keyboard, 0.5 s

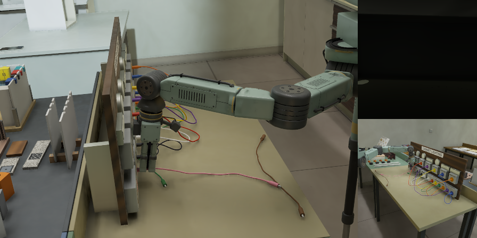R -136 660 1169, -16 99 -1, -11 0 99, 11. Base. Camera 723, -3 41 91, 100 7 0

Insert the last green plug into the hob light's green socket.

> r2 z11
